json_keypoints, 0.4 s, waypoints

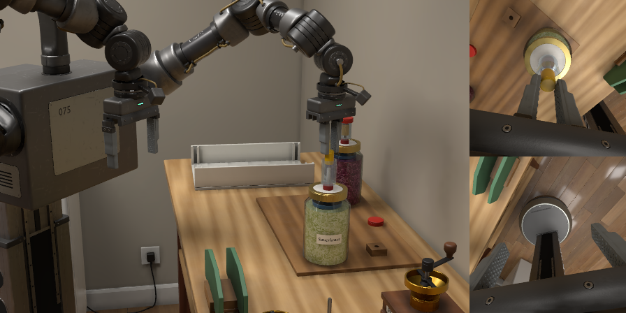R 371 -110 347, 0 0 -100, 0 -100 0, 110. L 604 307 292, 0 0 -100, -38 -93 0, 20. Base. Camera 1270 -1117 764, -52 80 -30, 84 55 0
{"right": {"points": [370.7, -109.8, 466.7, 370.7, -44.7, 346.7, 370.7, -174.7, 346.6]}, "left": {"points": [603.6, 306.6, 412.2, 596.1, 288.1, 292.1, 611.3, 325.3, 292.2]}, "base": [0.0, 0.0, 0.000]}

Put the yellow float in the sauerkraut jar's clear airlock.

{"right": {"points": [370.9, -109.7, 466.6, 370.9, -44.7, 346.6, 370.8, -174.7, 346.6]}, "left": {"points": [604.1, 306.9, 396.8, 597.4, 289.7, 276.8, 611.3, 323.9, 276.8]}, "base": [0.3, 0.0, 0.000]}
